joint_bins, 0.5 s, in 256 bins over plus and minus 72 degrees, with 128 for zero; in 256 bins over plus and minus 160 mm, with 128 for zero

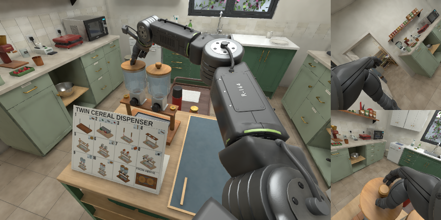R joints 112 47 -110 52 91 -53 60, 715 -425 395, 32 35 -88, 73 -69 -1, 44, tips 13 11 104, 20 67 105, 5 67 106, -8 34 51, -18 34 46. L joints 133 70 -115 116 50 -61 66, 575 329 451, 50 9 -86, -85 -15 -50, 81, tips 13 26 94, 17 -104 94, 3 -105 96, -10 -105 93, -25 -101 75. Torso joints 850. Base. Head -44 39. Camera 117 -59 652, 56 -54 -63, -69 -72 0

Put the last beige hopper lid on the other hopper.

128 128 128 127 128 127 127 140 128 128 128 128 128 128 128 128 128 128 128 131 128 128 129 128 128 128 128 128 128 128 255 128 128 128 128 128 128 128 128 128 128 128 128 128 128 128 128 128 128 128 128 128
